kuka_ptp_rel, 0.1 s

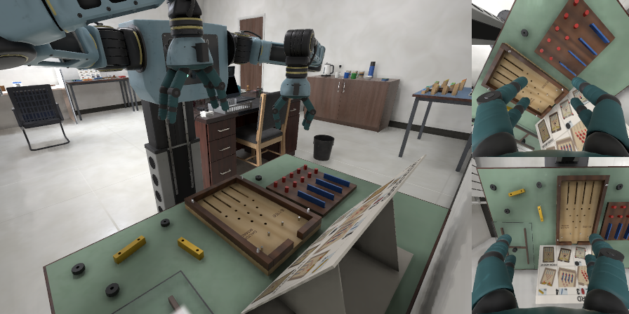R joints 95 55 -75 126 103 -103 -18, 368 -171 1149, 1 1 -100, 0 100 1, 112, tips 19 -66 131, 19 66 131, -19 66 131, -19 -66 131. L joints 76 50 -73 123 86 -100 -71, 389 156 1054, -1 0 -100, 79 62 -1, 65, tips 19 39 131, 19 -42 131, -19 -42 131, -19 42 131. Torso joints 780. Base. Camera 786 -434 1256, -68 61 -41, 67 74 -2

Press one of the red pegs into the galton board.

R: PTP_REL {A1 -1.45, A2 6.98, A3 0.24, A4 2.25, A5 -0.77, A6 0.81, A7 -4.98}
L: PTP_REL {A1 -1.75, A2 0.17, A3 -1.34, A4 -0.35, A5 -2.37, A6 1.83, A7 -0.44}
L: GRIP(45.1)
L: SET_thumb({thumb_x 0.0, thumb_y -4.3, thumb_z 0.0})
L: SET_index({index_x 0.0, index_y 2.9, index_z 0.0})
L: SET_middle({middle_x 0.0, middle_y 2.9, middle_z 0.0})
L: SET_ring({ring_x 0.0, ring_y -2.9, ring_z 0.0})
